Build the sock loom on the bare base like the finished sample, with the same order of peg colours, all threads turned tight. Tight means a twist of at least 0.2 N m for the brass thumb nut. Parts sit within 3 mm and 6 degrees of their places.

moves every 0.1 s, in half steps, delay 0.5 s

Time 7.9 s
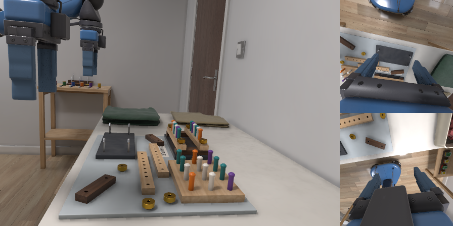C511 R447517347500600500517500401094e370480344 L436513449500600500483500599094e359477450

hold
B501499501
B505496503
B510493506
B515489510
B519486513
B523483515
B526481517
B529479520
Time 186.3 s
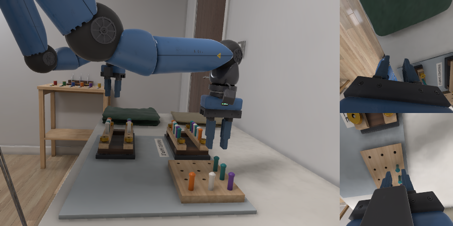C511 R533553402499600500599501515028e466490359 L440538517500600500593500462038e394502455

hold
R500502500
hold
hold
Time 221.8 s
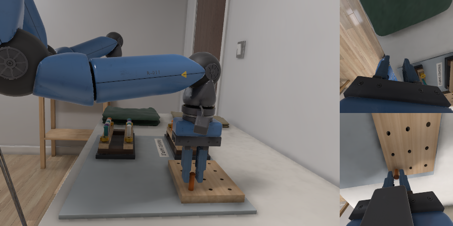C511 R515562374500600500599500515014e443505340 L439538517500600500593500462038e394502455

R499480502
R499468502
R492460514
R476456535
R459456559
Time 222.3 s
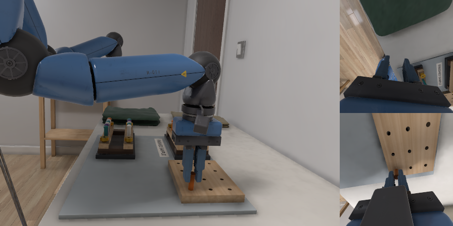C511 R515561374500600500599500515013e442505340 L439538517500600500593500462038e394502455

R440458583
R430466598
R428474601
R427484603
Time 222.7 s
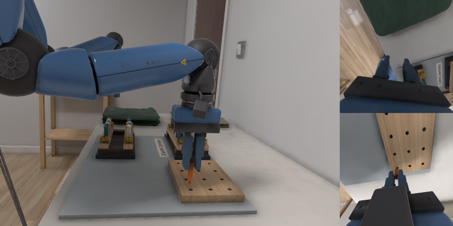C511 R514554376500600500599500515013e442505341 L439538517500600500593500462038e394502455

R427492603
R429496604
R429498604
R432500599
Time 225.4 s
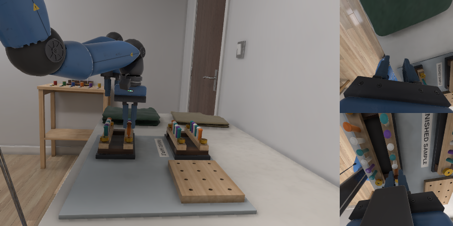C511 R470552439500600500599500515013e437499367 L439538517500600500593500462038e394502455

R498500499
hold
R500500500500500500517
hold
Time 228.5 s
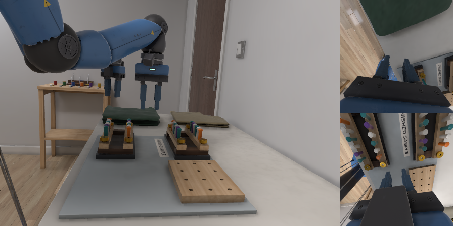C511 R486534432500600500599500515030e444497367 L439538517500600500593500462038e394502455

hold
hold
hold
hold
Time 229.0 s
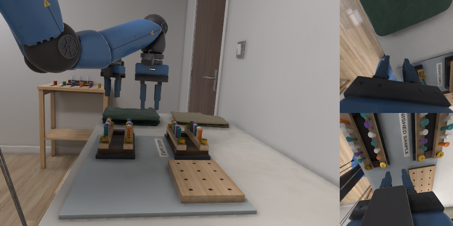C511 R486534432500600500599500515030e444497367 L439538517500600500593500462038e394502455

done
